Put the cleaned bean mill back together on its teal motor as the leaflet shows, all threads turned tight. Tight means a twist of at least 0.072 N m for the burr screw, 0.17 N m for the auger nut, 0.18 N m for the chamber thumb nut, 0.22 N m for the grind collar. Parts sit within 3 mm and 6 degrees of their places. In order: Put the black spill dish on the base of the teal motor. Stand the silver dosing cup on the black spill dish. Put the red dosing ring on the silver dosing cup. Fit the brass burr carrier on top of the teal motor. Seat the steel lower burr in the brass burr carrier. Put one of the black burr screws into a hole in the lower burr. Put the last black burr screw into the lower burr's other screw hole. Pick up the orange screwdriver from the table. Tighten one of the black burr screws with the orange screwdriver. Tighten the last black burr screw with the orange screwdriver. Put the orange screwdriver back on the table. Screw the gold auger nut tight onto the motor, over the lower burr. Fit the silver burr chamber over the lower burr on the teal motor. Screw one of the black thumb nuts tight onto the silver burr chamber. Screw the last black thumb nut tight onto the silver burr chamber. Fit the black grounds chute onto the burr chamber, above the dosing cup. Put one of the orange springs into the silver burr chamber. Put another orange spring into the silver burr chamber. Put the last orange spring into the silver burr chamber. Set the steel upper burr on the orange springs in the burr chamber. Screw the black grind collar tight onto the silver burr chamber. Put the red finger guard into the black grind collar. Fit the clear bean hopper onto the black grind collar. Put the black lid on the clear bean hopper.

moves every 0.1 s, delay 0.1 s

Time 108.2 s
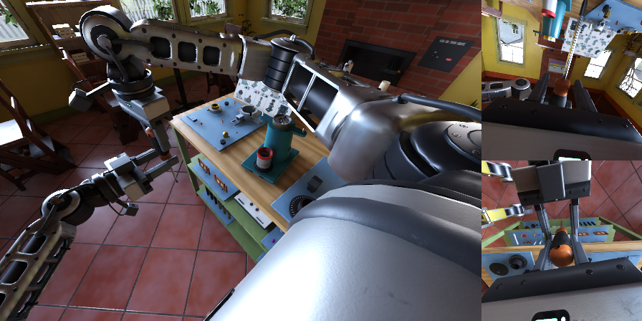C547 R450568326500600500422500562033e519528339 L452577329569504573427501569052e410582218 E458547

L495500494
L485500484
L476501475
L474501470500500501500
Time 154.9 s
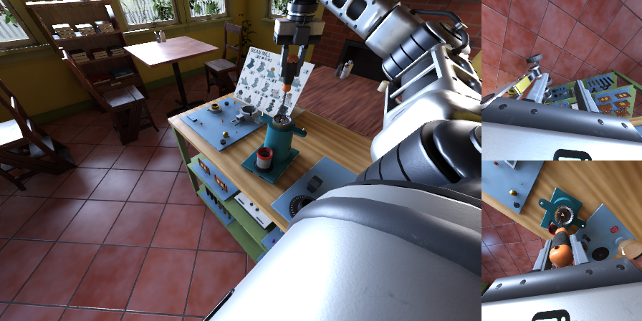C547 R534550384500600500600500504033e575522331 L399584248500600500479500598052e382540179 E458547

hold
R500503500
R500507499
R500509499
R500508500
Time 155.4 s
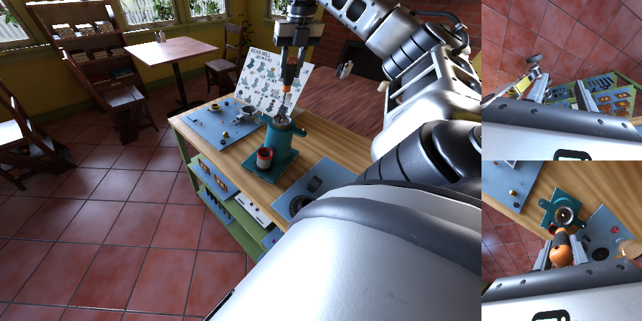C547 R534552383500600500600500504033e576523331 L399584248500600500479500598052e382540179 E458547

hold
hold
hold
R501503501500524500500
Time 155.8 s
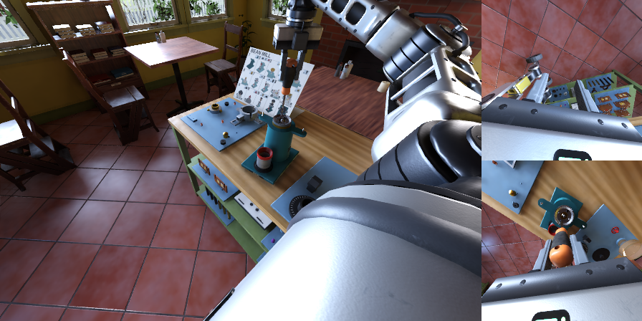C547 R534552384500600500600500504033e576523331 L399584248500600500479500598052e382540179 E458547

R502501501501549500500e502499499
R502501500501558499500
R501501500501559499500
R501501500500560499500
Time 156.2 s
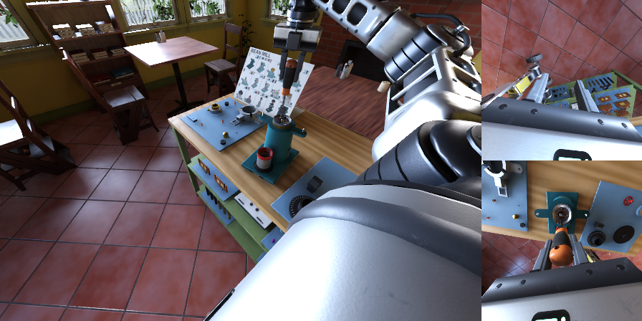C547 R534553383499600500573501431033e576523330 L399585248500600500479500598052e382540179 E458547

R502501500500560499500
R501501499500559499500e501498499
R501500499500559499500
R500500499500559499500
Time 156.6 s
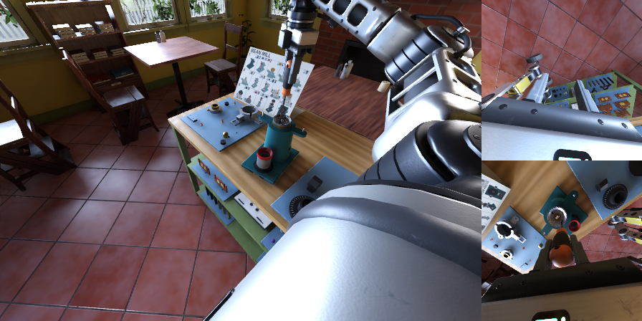C547 R534553383499600500492500400033e577523330 L399585248500600500479500598052e382540179 E458547

R500500500500559499500
R500500500500558499500
R500500500500559500500
R499500500500559500500
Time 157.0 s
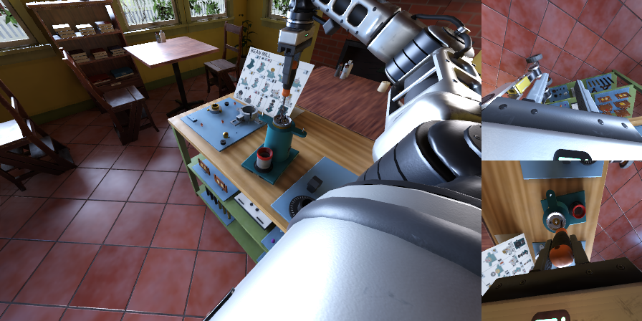C547 R534553383499600501417500444033e577524330 L399585248500600500479500598052e382540179 E458547

R499500500500559500500e499497500
R499500500499559499500
R499501500500559500500
R499501500500558500500
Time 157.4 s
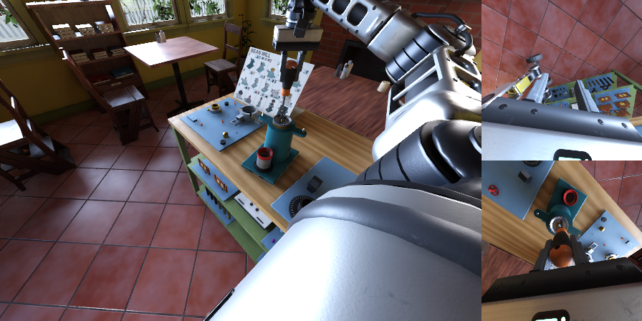C547 R533553383500600501404500529033e576523330 L399585248500600500479500598052e382540179 E458547

R500501501500558500500
R500501501499559500500
R500501501500559501500
R500501501500559501500
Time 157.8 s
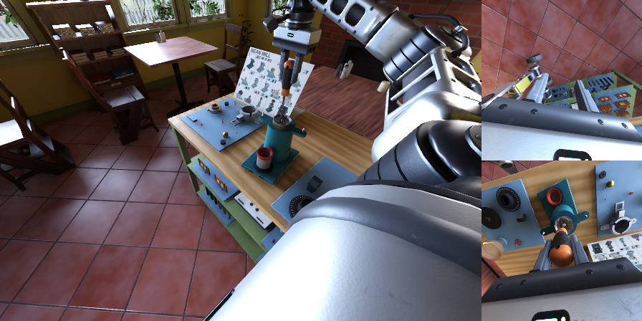C547 R533553383501600500462500592033e576523331 L399585248500600500479500598052e382540179 E458547

R500501501500555500500
R500501501500534500500e501496498
R500501501
R500501501501502501500
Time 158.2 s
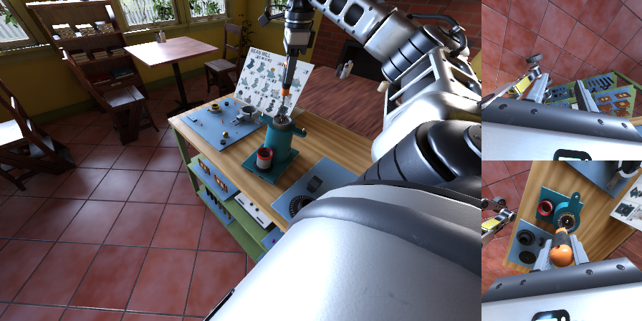C547 R533553383501600500513500599033e576522331 L399584248500600500479500598052e382540179 E458547

hold
hold
R500497501
R500494501500496500500
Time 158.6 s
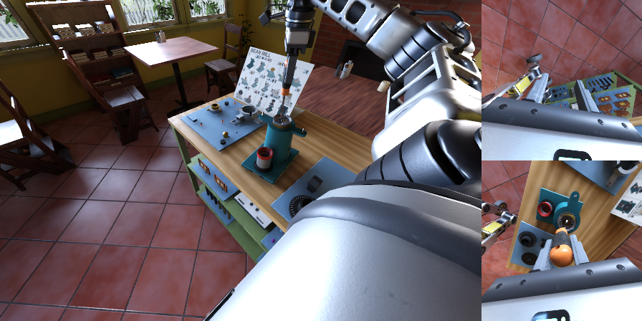C547 R533552383500600500514500599033e576522331 L399584248500600500479500598052e382540179 E458547

R499494500500475500500
R499498499501453500500
R500500499500444500500
R500500499500443500500
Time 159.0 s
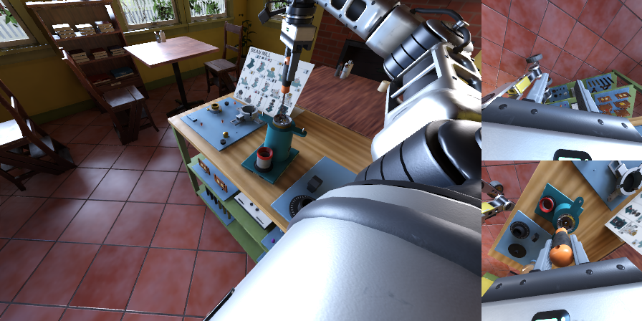C547 R533551383500600500467500594033e576522331 L399584248500600500479500598052e382540179 E458547

R500500499500442500500
R501500499500442500500
R501500499500442500500
R500500499500442500500
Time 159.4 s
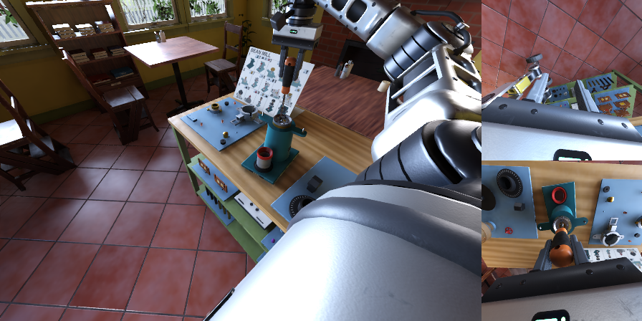C547 R533551383500600500407500536033e576522331 L399584248500600500479500598052e382540179 E458547

R500500500500442500500
R501500500500442500500
R501500500500441500500
R501500500500441500500e501498499
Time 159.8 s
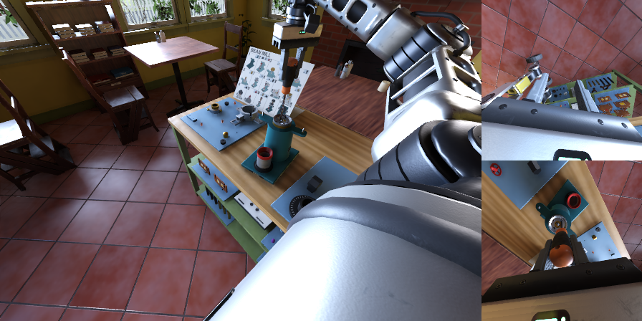C547 R534551383500600500413500451033e576523331 L399584248500600500479500598052e382540179 E458547

R501500500500442500500
R501499500500442500500
R501500500500442500500
R500500501500442500500
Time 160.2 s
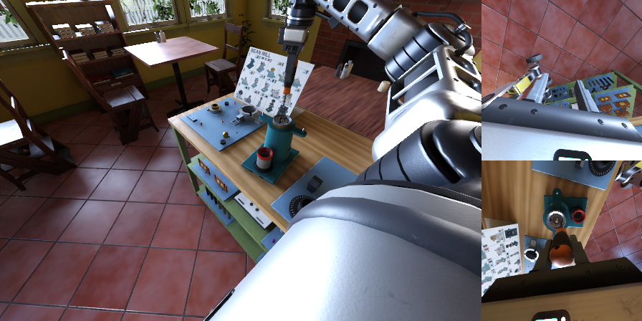C547 R534551383500600500483500401033e576523330 L399584248500600500479500598052e382540179 E458547

R500500501500442500500
R500500501500441500500
R500500501500441500500e500496499
R500500501500442500500
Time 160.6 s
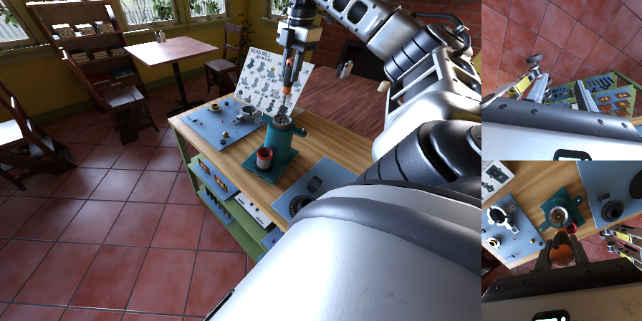C547 R534552383500600500566500425033e576522330 L399584248500600500479500598052e382540179 E458547

R500499500500442500500
R499500500500446500500
R499503500500466500500
R500506500500492500500
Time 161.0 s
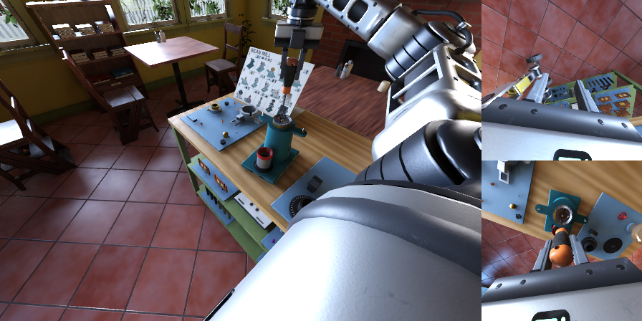C547 R534552383500600500600500498033e576522330 L399584248500600500479500598052e382540179 E458547

R501505500500522500500
R501502500501546499500
R501502500500557499500
R501502500500559500500
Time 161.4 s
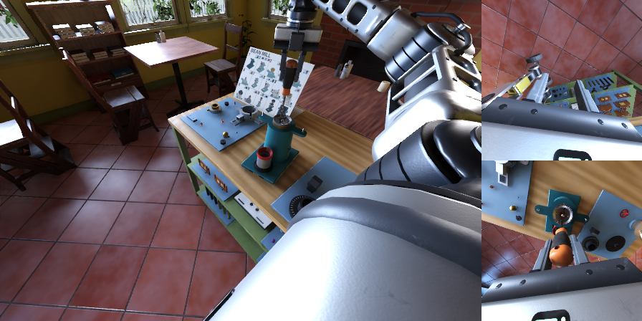C547 R534553383500600500584500446033e576523330 L399584248500600500479500598052e382540179 E458547

R501502500500560500500
R500502500500560499500
R500502500500559499500
R500502500500559499500e501499499
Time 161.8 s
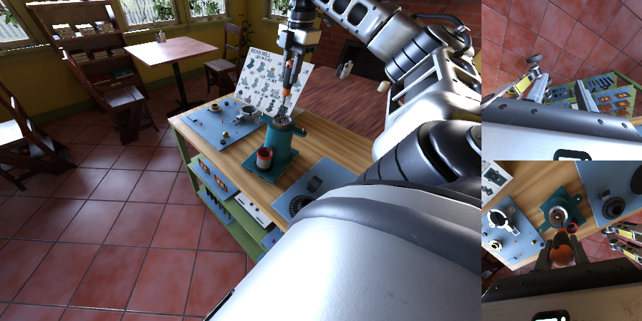C547 R534553383500600500512500401033e576523330 L399584248500600500479500598052e382540179 E458547

R501502499500560500500
R500502499500560500500
R500502500500559499500
R499502500499559499500
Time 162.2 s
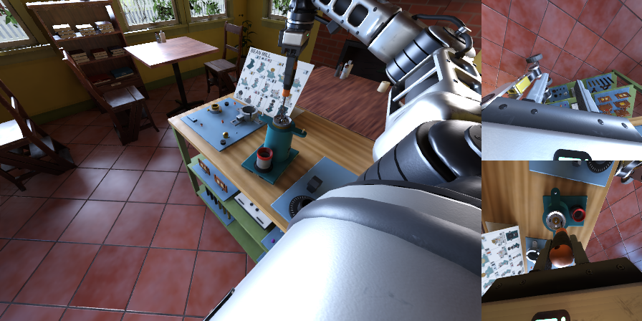C547 R534553383500600501430500428033e577524330 L399585248500600500479500598052e382540179 E458547

R499502500500559500500
R500502500500559500500e500497499
R500502501500559500500
R499502501499559500500
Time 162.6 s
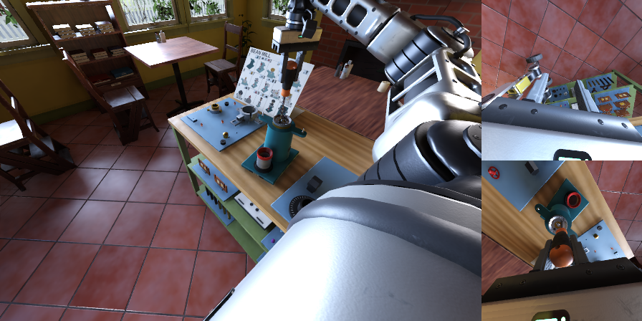C547 R533553383500600501400500497033e577522330 L399584248500600500479500598052e382540179 E458547

R499502501499559500500
R500502501500559500500
R500502501500559500500
R500502501500559500500
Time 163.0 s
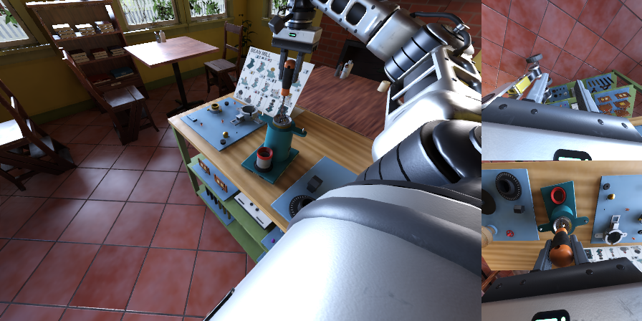C547 R533553383500600500434500575033e576523331 L399584248500600500479500598052e382540179 E458547

R500502501500559500500
R500502501500555500500
R500502501500535500500
R500502501500513500500
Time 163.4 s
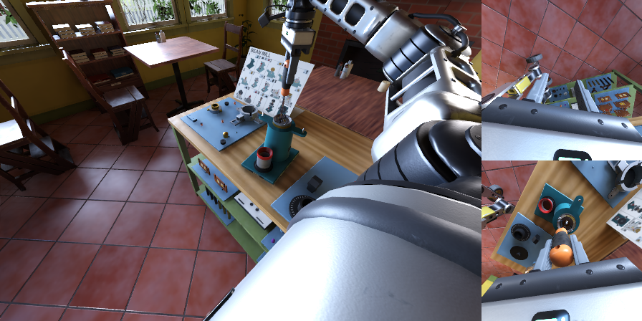C547 R533553383501600500509500600033e576523331 L399584248500600500479500598052e382540179 E458547

hold
hold
R500498501
R500494501500497500500
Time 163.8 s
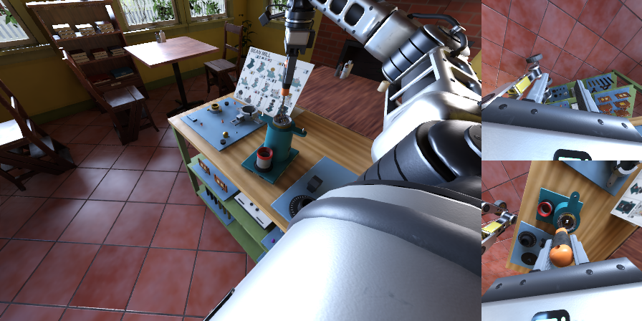C547 R533552383500600500513500599033e575523331 L399584248500600500479500598052e382540179 E458547

R500494500500476500500e501495498
R500497499501454500500
R500499499500444500500
R500501499500442500500
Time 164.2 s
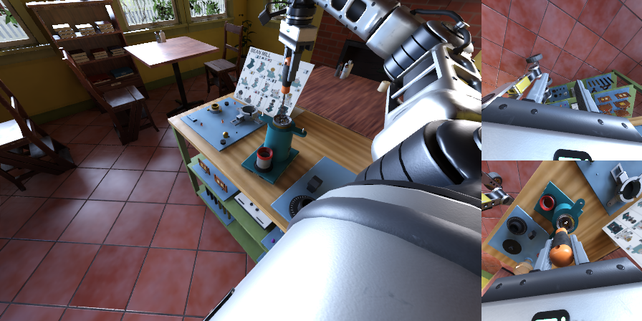C547 R533551383500600500448500585033e575522331 L399584248500600500479500598052e382540179 E458547

R500501499500442500500
R500500499500442500500
R500499499500442500500
R501500499500441500500
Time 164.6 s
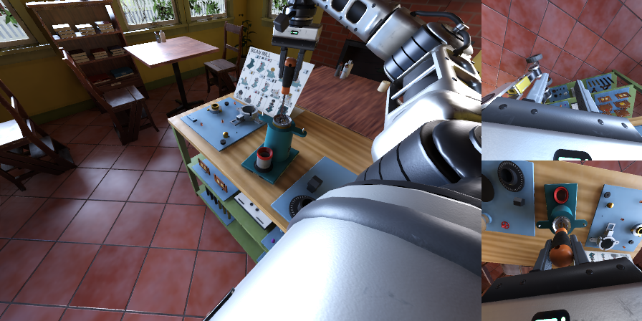C547 R533551383500600500403500525033e576523331 L399584248500600500479500598052e382540179 E458547

R501500500500441500500
R501500500500442500500
R501500500500442500500e501498499
R501500500500442500500
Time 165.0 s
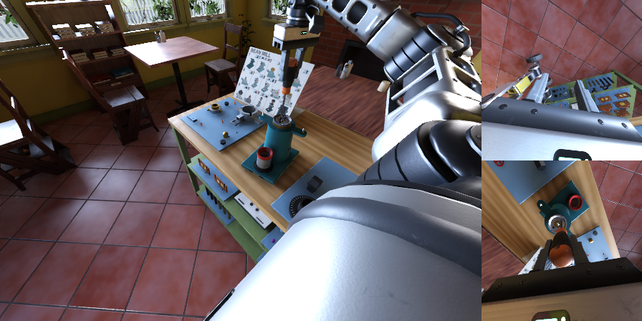C547 R534552383500600500419500441033e576523330 L399584248500600500479500598052e382540179 E458547

R501499500500442500500
R500500500500442500500
R500500501500442500500
R501500501500441500500
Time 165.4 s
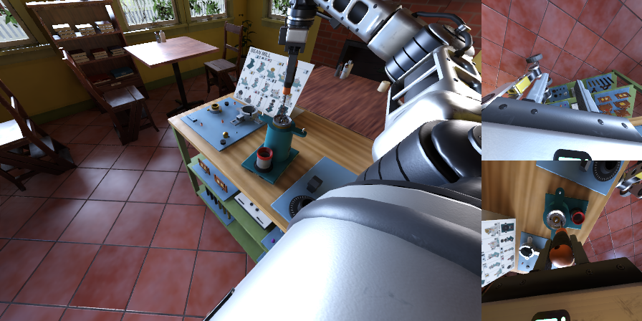C547 R534552383500600500494500400033e576523330 L399585248500600500479500598052e382540179 E458547

R501500501500441500500
R500500501500442500500e500497499
R499500500500442499500
R499499500500442500500
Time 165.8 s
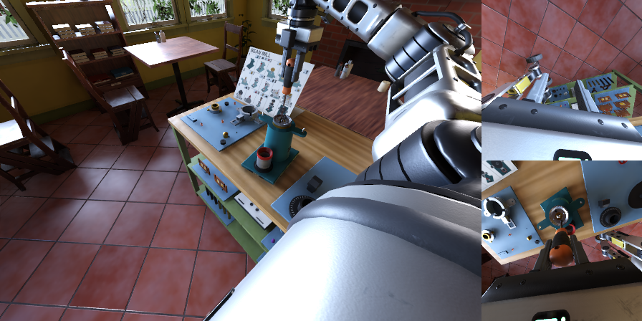C547 R534552383500600500580500440033e576522330 L399584248500600500479500598052e382540179 E458547

R500500501500442500500
R500501501500446500500
R500503500500466500500
R500505500500492500500
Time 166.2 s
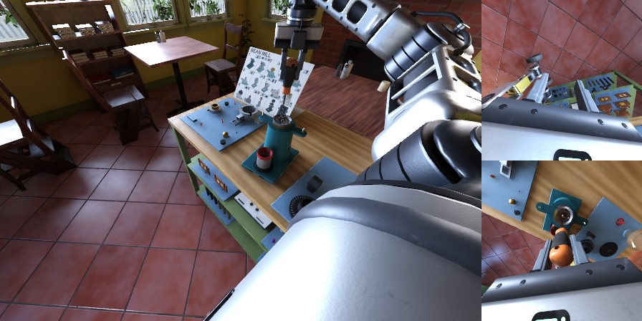C547 R534552383500600500600500498033e576523330 L399584248500600500479500598052e382540179 E458547

R500504500500522500500
R501503500501546499500
R501502500501557499500
R501502500500559500500
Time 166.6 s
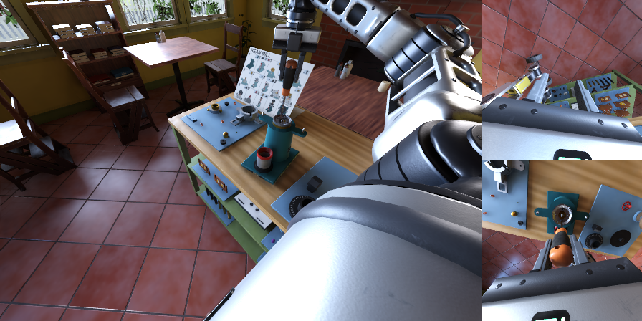C547 R534553383500600500584500446033e576523330 L399584248500600500479500598052e382540179 E458547

R501502500500559500500
R501502500500559499500e501497498
R500502500500559499500
R500502500500559499500
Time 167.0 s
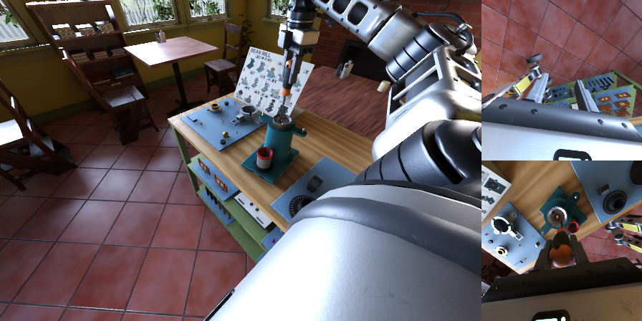C547 R534553383500600500511500401033e577522330 L399584248500600500479500598052e382539179 E458547

R500502500500559499500
R500502499500559500500
R500502499500559500500
R500502500500559500500
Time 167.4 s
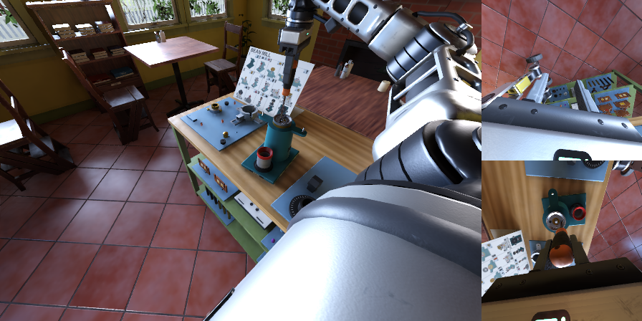C547 R534553383499600501430500428033e577523330 L399584248500600500479500598052e382539179 E458547

R499502500500559500500
R499502500500559499500
R499502501499559500500
R500502501499559500500e500496499
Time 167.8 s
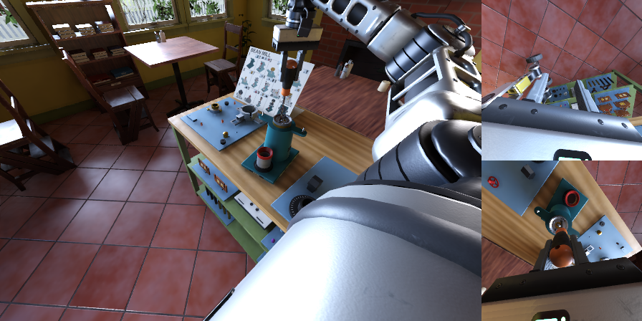C547 R533553383500600500402500519033e576523330 L399584248500600500479500598052e382540179 E458547

R499502501500559500500
R500502501500559500500
R500502501500559500500
R500502501500559500500
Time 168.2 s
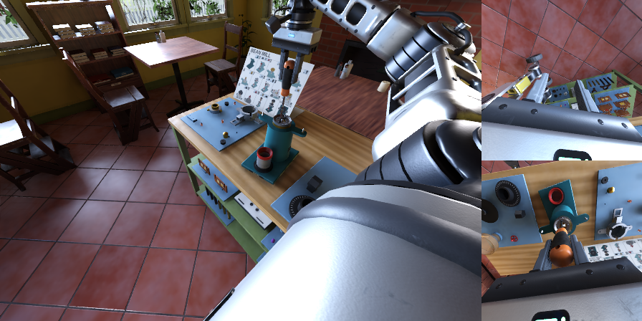C547 R533553383500600500443500582033e576522330 L399584248500600500479500598052e382540179 E458547

R500502501500558500500
R500502501500554500500
R500502501500535500500
hold
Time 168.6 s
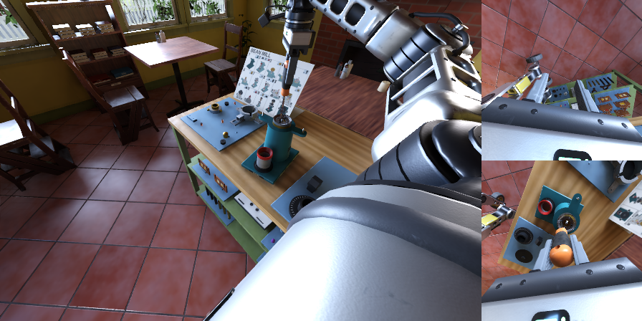C547 R533553383501600500512500599033e576523331 L399584248500600500479500598052e382540179 E458547

hold
hold
R500498501
R500494501500496500500
R500494500500476500500
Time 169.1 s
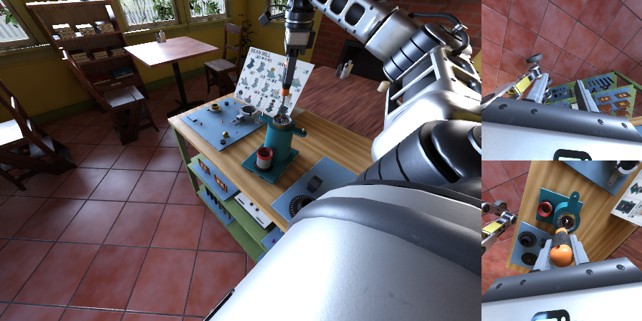C547 R533552383500600500512500599033e575522331 L399584248500600500479500598052e382540179 E458547

R500497499501454500500
R500500499500444500500
R500500499500442500500
R499500499500442500500
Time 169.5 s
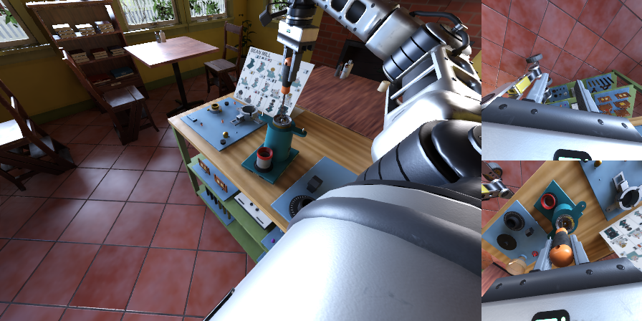C547 R533552383500600500439500579033e575523331 L399584248500600500479500598052e382540179 E458547

R500500499500442500500e501497499
R501500499500441500500
R501499499500441500500
R501500500500442500500
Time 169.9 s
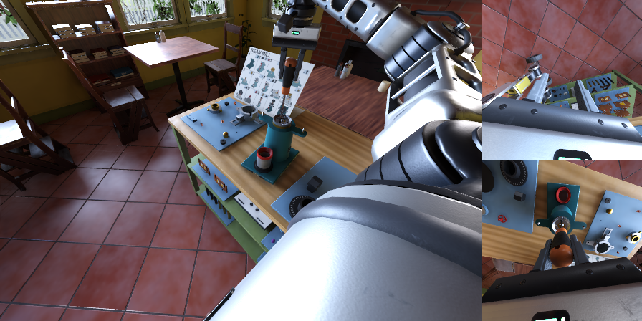C547 R533552383500600500401500514033e576522330 L399584248500600500479500598052e382540179 E458547

R500500500500442500500
R501500500500442500500
R501500500500442500500
R501500500500442500500
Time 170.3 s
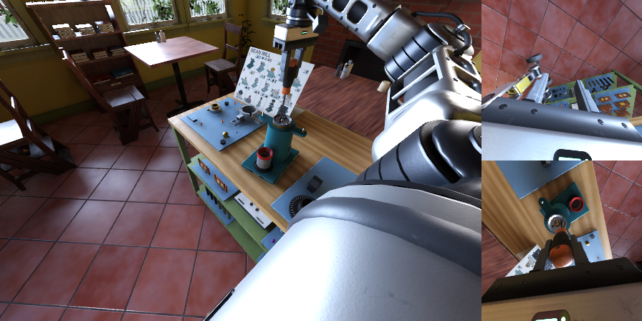C547 R534552383500600500426500433033e576523330 L399584248500600500479500598052e382540179 E458547

R501500500500442500500
R501500500500442500500e501498499
R500500501500441500500
R500500501500441500500
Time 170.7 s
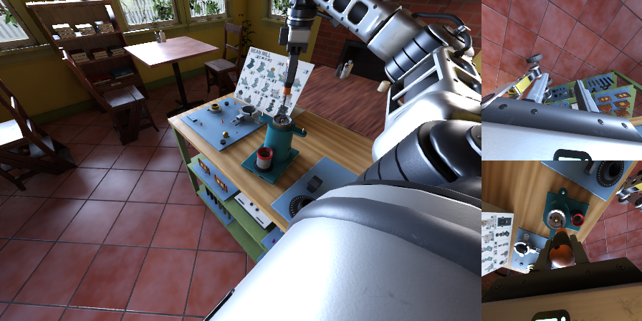C547 R534552383500600500505500400033e576523330 L399585248500600500479500598052e382540179 E458547

R500500501500442500500
R500500501500442500500
R500500501500442500500
R499500501500442499500
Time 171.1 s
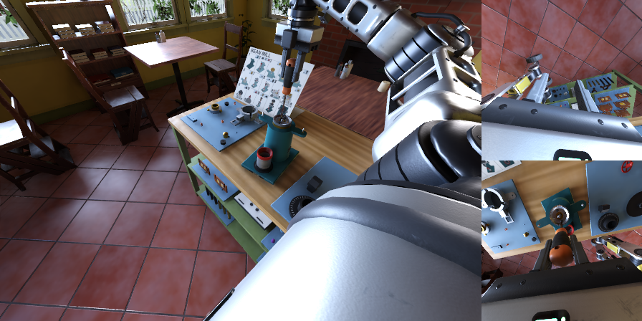C547 R534552383500600500586500449033e576523330 L399585248500600500479500598052e382540179 E458547

R499500500500445499500e499498500
R500503500500466500500
R500505500500492500500
R500505500500522500500
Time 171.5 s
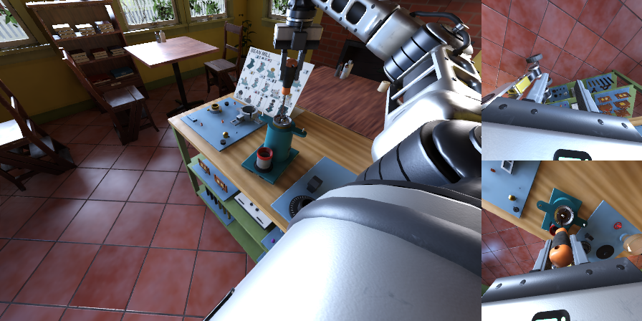C547 R534553384500600500600500498033e576523331 L399585248500600500479500598052e382540179 E458547

R501505500500546500500
R501505500500558500500
R501505500500560500500
R501505500500559500500
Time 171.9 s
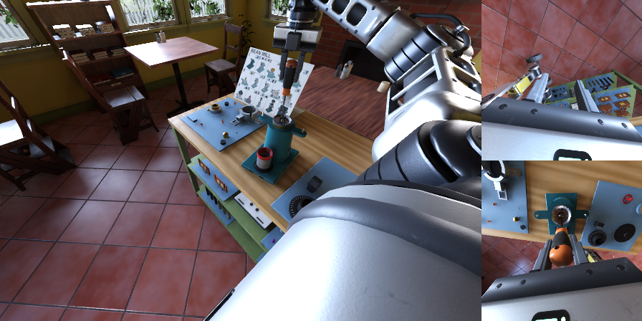C547 R534553383500600500577500437033e576523331 L399585248500600500479500598052e382540179 E458547

R500505500500559500500e502499498
R500505500500560500500e503499498
R500504500500560500500e502500498
R500504501500560500500e502499498
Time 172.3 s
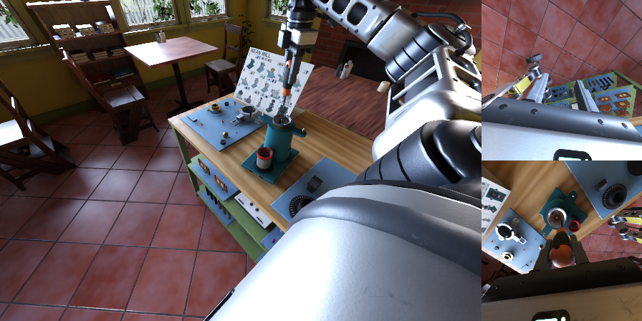C547 R534553383500600500501500400033e577523330 L399585248500600500479500598052e382540179 E458547

R500504501500560500500e501502500
R499504501501560500500e501503500
R499504501501559499500e501501499
R500504502501559499500e501500499
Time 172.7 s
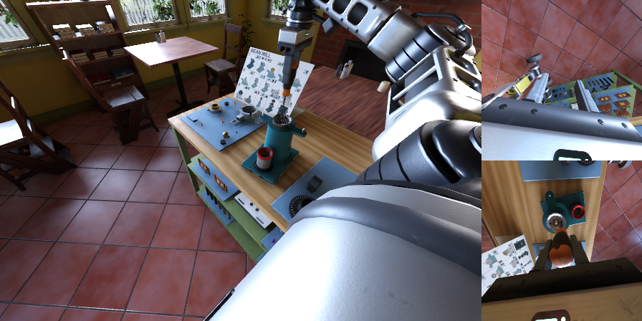C547 R534553383500600500423500436033e577523330 L399585248500600500479500598052e382540179 E458547

R500504502501560500500e501501500
R500504502501560500500e501499499
R500504502501560499500
R500504503500560499500
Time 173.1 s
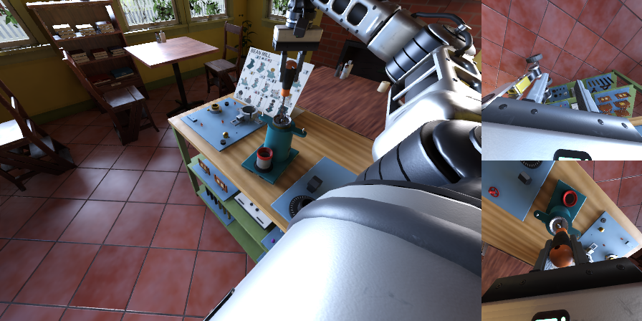C547 R533553383499600500404499529033e577522330 L399584248500600500479500598052e382540179 E458547

R501504503500560499500
R500502501500559500500
R500502501500559500500
R500502501500559500500
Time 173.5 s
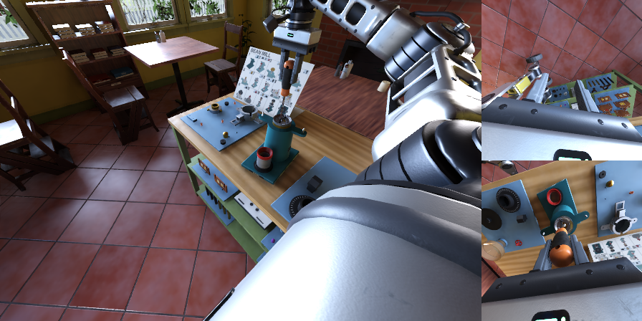C547 R533553383500600500462500593033e576523331 L399584248500600500479500598052e382540179 E458547

R500502501500555500500
R500502501500535500500
hold
hold
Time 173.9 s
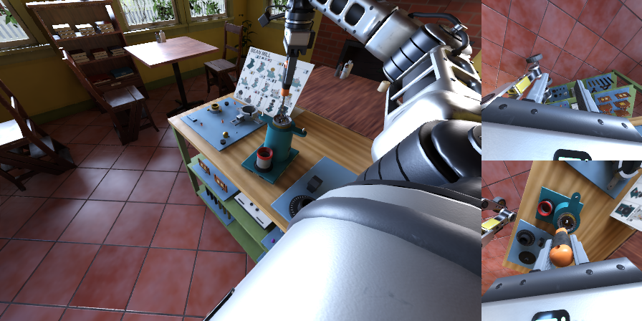C547 R533553383501600500514500599033e576523331 L399584248500600500479500598052e382540179 E458547

R500502501501501500500
hold
hold
R500498501
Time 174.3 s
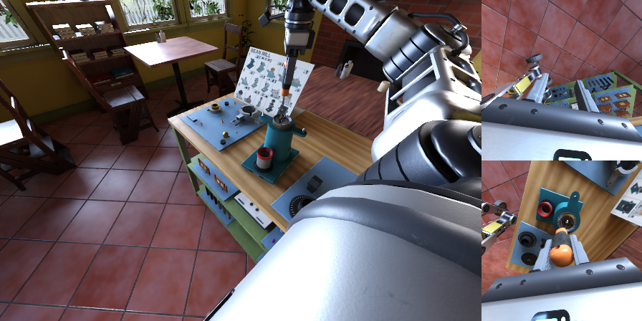C547 R533553383501600500514500599033e576523331 L399584248500600500479500598052e382540179 E458547

R500494501500496501500
R500494500500476501500
R500497499501454500500
R500500499501444499500
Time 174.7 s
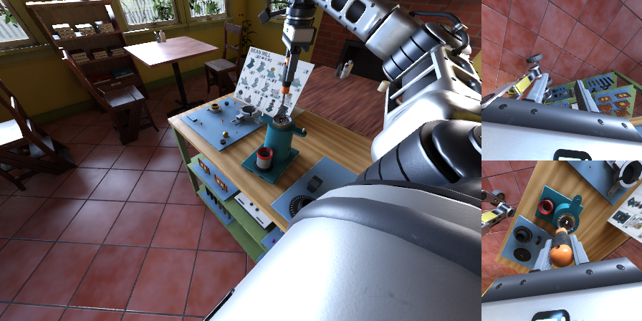C547 R533551383500600500478500598033e576523331 L399584248500600500479500598052e382540179 E458547

R500500499500442499500
R500500499499442500500e501496498
R500500499500442500500
R501499499500442500500
